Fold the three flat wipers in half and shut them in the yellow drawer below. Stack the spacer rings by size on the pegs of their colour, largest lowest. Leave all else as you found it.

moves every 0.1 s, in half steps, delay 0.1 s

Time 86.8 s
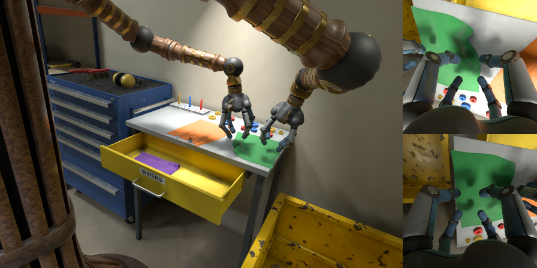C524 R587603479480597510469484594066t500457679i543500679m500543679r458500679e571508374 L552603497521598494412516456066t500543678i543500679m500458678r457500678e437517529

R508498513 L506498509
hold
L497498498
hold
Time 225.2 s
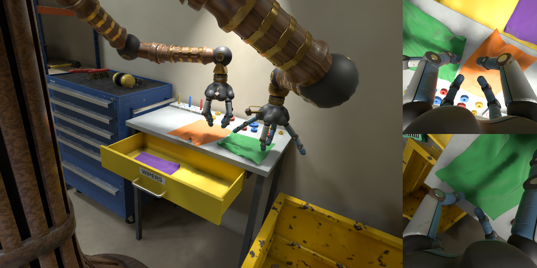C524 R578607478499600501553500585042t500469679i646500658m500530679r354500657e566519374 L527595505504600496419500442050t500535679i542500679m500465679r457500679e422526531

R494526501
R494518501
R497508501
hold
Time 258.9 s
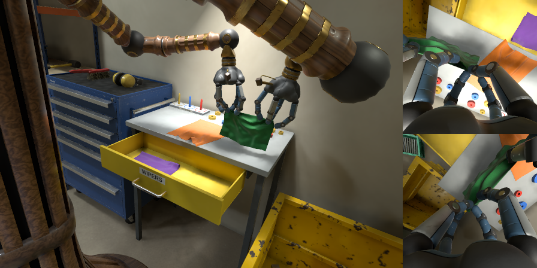C524 R575578474482598511553500585000t500499677i535500679m501518675r465500679e570512363 L537578498511598485419500441000t500507674i545500679m501489673r455500679e428522530

hold
hold
hold
hold
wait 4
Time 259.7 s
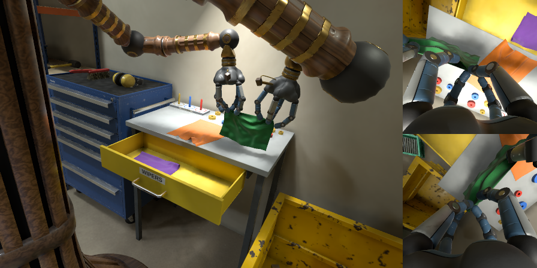C524 R575578474482598511553500585000t500499677i535500679m501518675r465500679e570512363 L537578498511598485419500441000t500507674i545500679m501489673r455500679e428522530

hold
hold
hold
hold
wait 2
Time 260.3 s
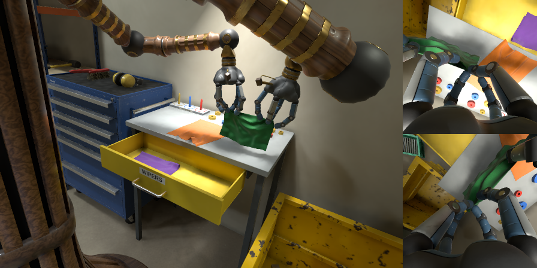C524 R575578474482598511553500585000t500499677i535500679m501518675r465500679e570512363 L537578498511598485419500441000t500507674i545500679m501489673r455500679e428522530

hold
hold
R490498493 L487498494
R477496485499500497500 L474496485
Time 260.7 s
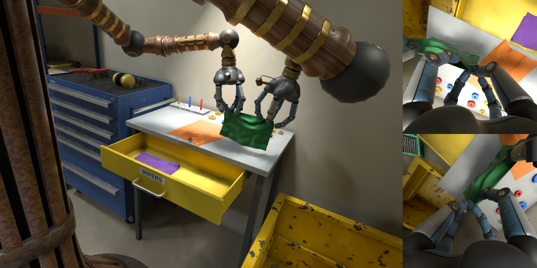C524 R575578474482598511553500585000t500499677i535500679m501518675r465500679e570512363 L537578498511598485419500441000t500507674i545500679m501489673r455500679e428522530

R462496478498500496500 L460496476501500498500
R454496472499502494500 L452496471
R449496469499502494500e497506476 L449496469
R449494469496500495500 L450494470502500501500
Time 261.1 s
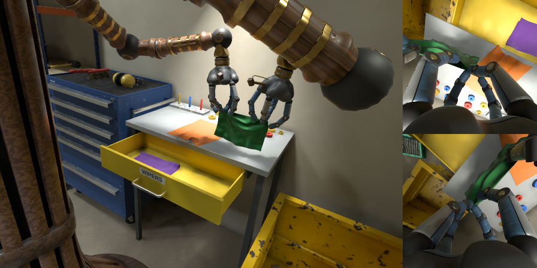C524 R567577469486598511554498584000t500499677i535500678m501518675r465500679e569514358 L529577492513598485419502441000t500507674i545500679m501489673r455500679e422526530

R452494468496500495500 L452496468502502501500e474512502
R450496470498500496500 L452496468e473510504
R450496470498500496500 L452496468500500500500e474512500
R449496469498500496500 L450496467
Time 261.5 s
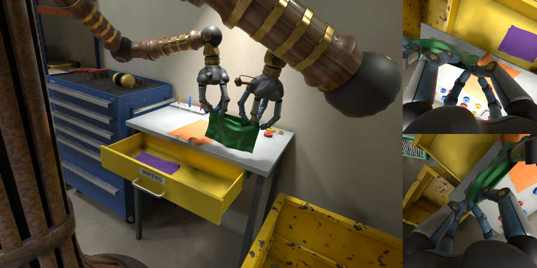C524 R556576462489599510554497584000t500499677i535500678m501518675r465500679e568515352 L519576485513598486419503442000t500507674i545500679m501489673r455500679e415529531

R448498470499500494500 L449498469502500501500
R447500472498500496500 L450500470
R449506472498500496500 L451504473
R450512474e493510488 L452512475500502500500
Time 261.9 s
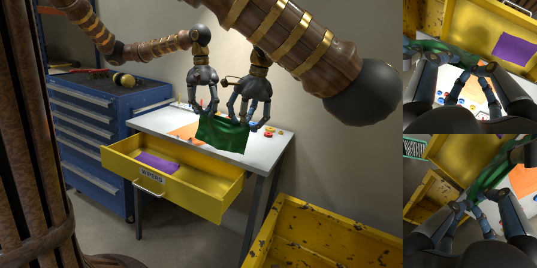C524 R546576456493599509554496584000t500499677i535500678m501518675r465500679e566518347 L509576479513598487419504442000t500507674i545500679m501489673r455500679e408533529

R450516477 L450518477e464516496
R452520478500500500500 L452522478502500501500e462516496
R451522480 L451522480502500501500e462516492
R449524479501500498500 L451522480e459516493
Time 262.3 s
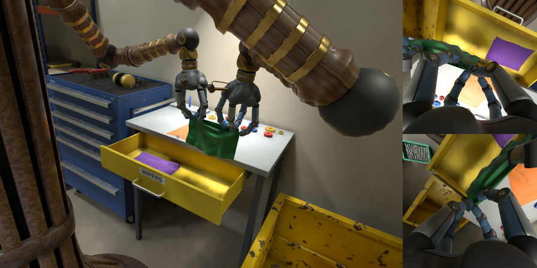C524 R535581451494599509554495584000t500499677i535500678m501518675r465500679e564521344 L498581474514598488419504442000t500507674i545500679m501489673r455500679e400538528

R450524477 L449522479502500501500e459514493
R450522477 L450524477503500499500e459514493
R451522480502500501500 L452524478
R453524481 L453524481
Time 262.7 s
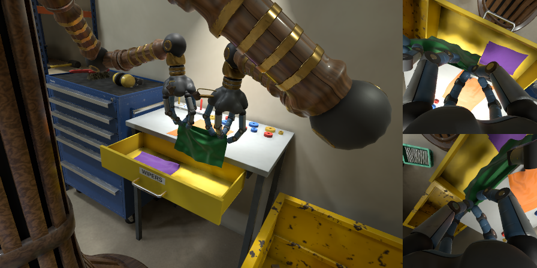C524 R525586446495599510554494584000t500499677i535500678m501518675r465500679e560525340 L488586469515598490419506442000t500507674i545500679m501489673r455500679e391541526

R455526480501500498500 L455526480500500500500
R461530479 L461530479
R468538479 L469538482502500501500
R476544482 L476544482
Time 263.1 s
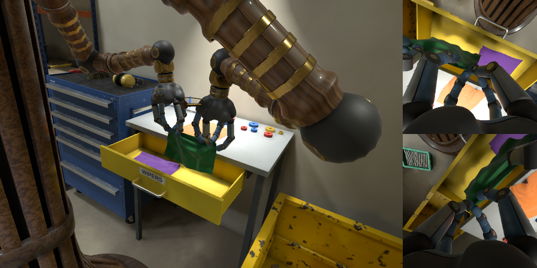C524 R516593442496599511554493584000t500499677i535500678m501518675r465500679e556530337 L479593465515598490419507442000t500507674i545500679m501489673r455500679e382544524

R480548482503500499500 L480548482
R480550482 L480550482501500498500
R480550482 L480550482
R483548482 L482548483
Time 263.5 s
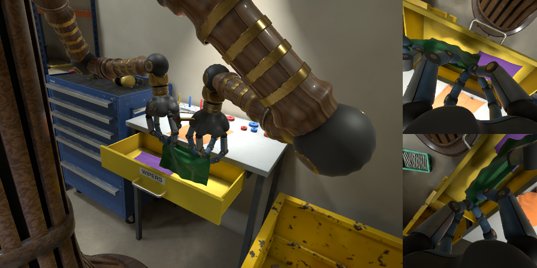C524 R512604438496599512554492584000t500499677i535500678m501518675r465500679e552533333 L475604461515598491419507442000t500507674i545500679m501489673r455500679e377545521

R485538486 L484538487
R489526491501500498500 L488526492
R494512494 L493514496
hold
